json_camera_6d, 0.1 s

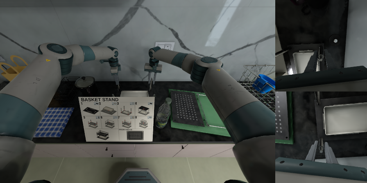R 118 -81 852, 0 69 72, -98 -16 15, 28. L -172 -82 851, 0 69 72, -10 -72 69, 28. Base. Head 0 46. Camera 1531, 0 -69 -72
{"right": {"position": [0.118, -0.081, 0.852], "rotation": [-0.218, 0.705, -0.675, -0.976, -0.156, 0.153], "gripper": 0.028}, "left": {"position": [-0.172, -0.082, 0.851], "rotation": [-0.995, 0.074, -0.071, -0.102, -0.719, 0.687], "gripper": 0.028}, "base": [0.000, 0.000, 0.000], "head": [-0.001, 0.801]}

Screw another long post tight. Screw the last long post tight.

{"right": {"position": [0.118, -0.081, 0.852], "rotation": [0.373, 0.669, -0.643, -0.928, 0.271, -0.256], "gripper": 0.028}, "left": {"position": [-0.172, -0.082, 0.851], "rotation": [-0.762, 0.467, -0.449, -0.648, -0.550, 0.527], "gripper": 0.028}, "base": [0.000, 0.000, 0.000], "head": [-0.003, 0.801]}
